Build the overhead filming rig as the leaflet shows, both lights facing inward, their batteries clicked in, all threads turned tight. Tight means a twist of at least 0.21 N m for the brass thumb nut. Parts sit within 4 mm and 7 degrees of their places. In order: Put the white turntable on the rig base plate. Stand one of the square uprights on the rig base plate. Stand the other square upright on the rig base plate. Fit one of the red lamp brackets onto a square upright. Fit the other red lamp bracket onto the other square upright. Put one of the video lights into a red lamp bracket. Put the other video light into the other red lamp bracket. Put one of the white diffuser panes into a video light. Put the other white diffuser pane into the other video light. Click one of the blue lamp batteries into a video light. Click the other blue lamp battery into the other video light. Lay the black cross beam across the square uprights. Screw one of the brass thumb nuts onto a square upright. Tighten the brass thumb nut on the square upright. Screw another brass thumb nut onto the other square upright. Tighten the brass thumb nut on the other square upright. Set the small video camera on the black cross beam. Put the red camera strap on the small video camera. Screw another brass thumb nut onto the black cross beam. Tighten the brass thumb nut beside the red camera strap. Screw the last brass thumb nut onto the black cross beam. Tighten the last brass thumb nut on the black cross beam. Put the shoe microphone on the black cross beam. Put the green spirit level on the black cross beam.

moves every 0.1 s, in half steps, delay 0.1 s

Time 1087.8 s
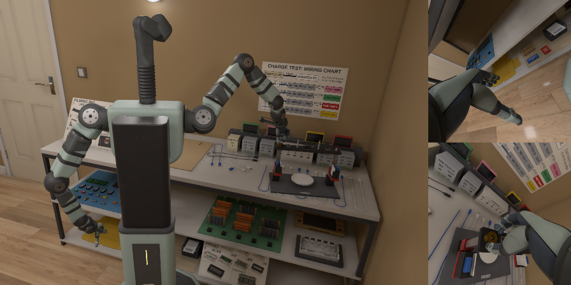C524 R586650604500600500554500584031t513517605i520561605m506560605r492534556e529550575 L358772556500600500504500400081t513510603i518411604m503410605r489410602e346660510

R501500499501380499500
R500500497499380499500
R498500496499388499500
R497500497500400500500
R497500497500408500500
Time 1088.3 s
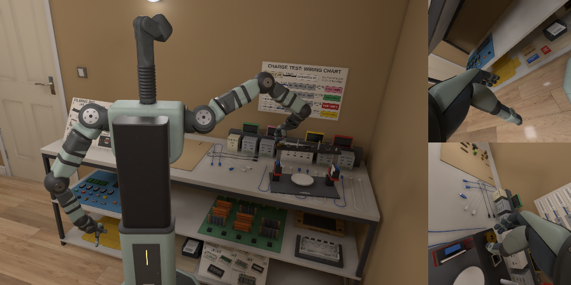C524 R586650604500600500453500588031t513517605i520561605m506560605r492534556e550566563 L358772556500600500504500400081t513510603i518411604m503410605r489410602e346660510

R501502496500418497500e547598459
R504502493500426497500e527572471
R500498494499426499500e514544494
R496498496499418499500
R494500500499410499500
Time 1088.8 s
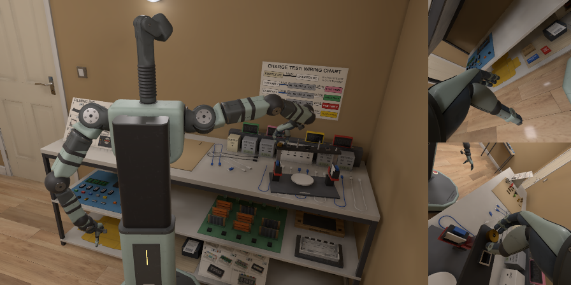C524 R587651603500600500406500534031t513517605i520561605m506561605r492534556e560587555 L358772556500600500504500400081t513510603i518411604m503410605r489410602e346660510

R496502502500402500500
R496504502500392500500e472514575
R496504499500406500500
R496502499500448500500
R497498497501484499500
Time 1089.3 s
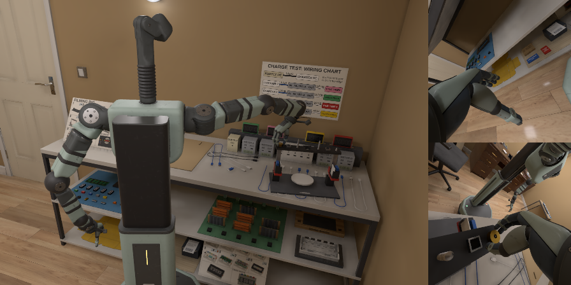C524 R587652603500600500412499452031t513517605i520561605m506561605r492534556e555592570 L358772556500600500504500400081t513510603i518411604m503410605r489410602e346660510

hold
R500498497
hold
R497498500
hold
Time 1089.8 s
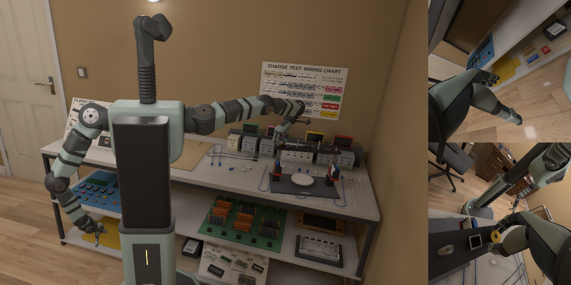C524 R587652603500600500414500450031t513517605i520561605m506561605r492534556e554592572 L358772556500600500504500400081t513510603i518411604m503410605r489410602e346660510

Rt500502500m500499500
Rt500505500i500496500m500495500
R497498497500502500500t500505500
R499498499500506500500t500505500i500496500m500495500
R499498499500512500500t499500500i500496500m500501500
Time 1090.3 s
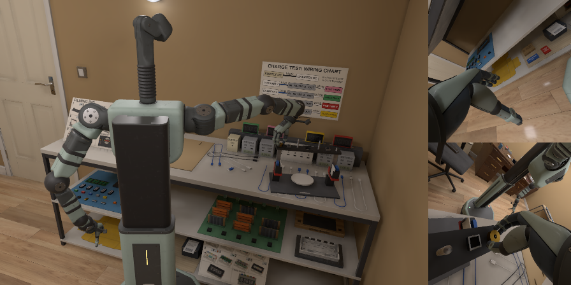C524 R587652603500600500413500451024t513521605i520558605m506557605r492534556e554592571 L358772556500600500504500400081t513510603i518411604m503410605r489410602e346660510

R498498496500526500500t500503499i500499500m500498499
R498498496500542500500t501511497i499497499m499494498r500500498
R500498497500566500500t502516495i499495498m499491497
R499498499500590500500i499494498r500500497e520470440
R497496497501600501500i499493498m500491497
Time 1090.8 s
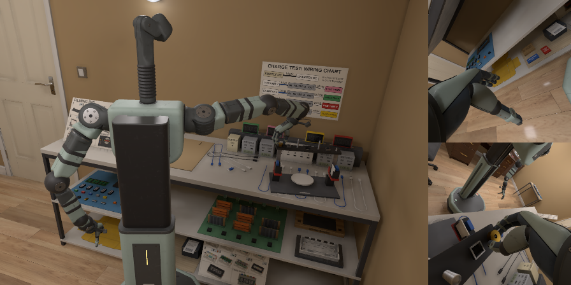C524 R587652603500600500401500489021t512523604i520557605m505557605r492534554e557591566 L358772556500600500504500400081t513510603i518411604m503410605r489410602e346660510

R498496496501598501500t502515496i499492498m500490497r500500498e512468440
R499498499500596500500t502514496m500491497r500500498e500464467
R496498502500596500500t502516495m500490496r500500498
R493496502500596503500t502518494i499491498m500489496r500500498e467414521
R497496500501602501500t502520494r500500498
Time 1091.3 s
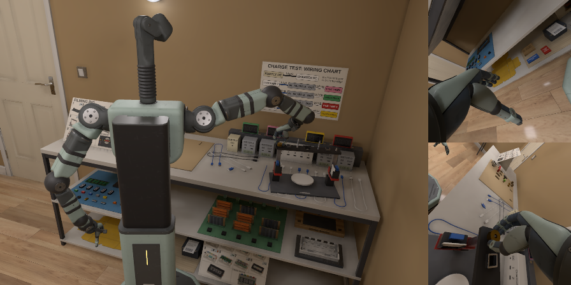C524 R586652603500600499429501571021t513523604i520556605m505556605r492534550e558578555 L358772556500600500504500400081t513510603i518411604m503410605r489410602e346660510

R500496500501610501500r500501498
R500496497500614500500e434420542
R499496499500616500500
R500498500499616499500i498491497r500501499
R499498501500616500500
